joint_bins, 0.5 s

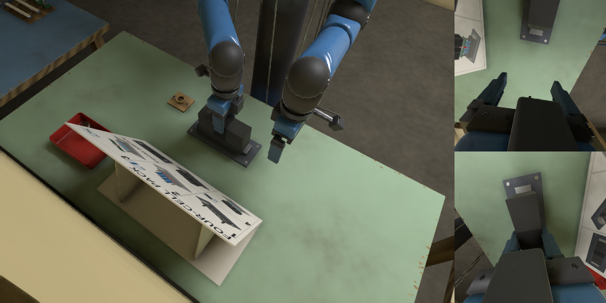R joints -33 7 90 0 -97 -47, 419 0 93, 0 0 -100, 98 -18 0, 45. L joints -6 3 104 0 -107 -95, 450 176 142, 0 0 -100, -98 18 0, 94. Torso joints 822. Base. Camera 865 187 744, -48 -19 -86, -40 92 2

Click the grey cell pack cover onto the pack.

128 129 121 128 133 128 96 128 129 127 128 129 128 255 128 128 128 128
